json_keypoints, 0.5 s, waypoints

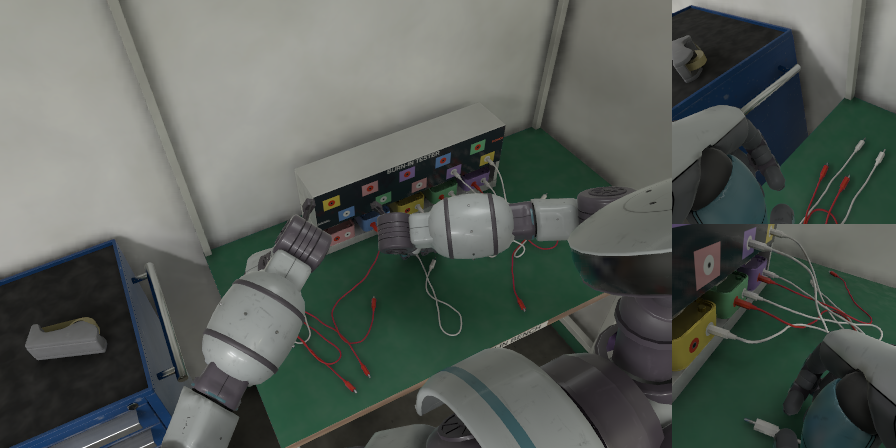R 704 -137 19, 29 2 -96, -7 -100 -4, 6, tips 24 39 134, 26 78 135, 9 54 93. L 636 249 214, 17 -29 -94, -49 -85 18, 7, tips 24 -39 133, 26 -78 136, 9 -54 93. Base. Camera -124 405 1190, 64 -25 -73, -43 -90 -8
{"right": {"points": [669.2, -139.3, 133.7, 704.9, -124.0, 19.4, 703.2, -150.4, 18.4], "thumb": [23.5, 38.9, 133.5], "index": [26.2, 77.5, 135.5], "middle": [8.9, 54.0, 93.0]}, "left": {"points": [615.9, 284.3, 327.1, 629.4, 237.9, 216.5, 642.4, 260.6, 211.8], "thumb": [24.0, -39.1, 132.7], "index": [26.4, -78.1, 135.6], "middle": [8.5, -54.3, 92.5]}, "base": [0.0, 0.0, 0.000]}

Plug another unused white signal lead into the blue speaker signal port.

{"right": {"points": [682.7, -139.7, 112.1, 718.3, -124.3, -2.2, 716.3, -151.1, -3.3], "thumb": [23.5, 38.2, 133.3], "index": [26.0, 77.8, 135.4], "middle": [8.9, 54.1, 92.7]}, "left": {"points": [615.3, 284.8, 326.9, 629.7, 237.9, 216.5, 642.7, 261.1, 211.7], "thumb": [23.7, -38.6, 132.7], "index": [26.0, -77.6, 135.5], "middle": [8.5, -54.5, 92.1]}, "base": [0.1, 0.0, 0.001]}
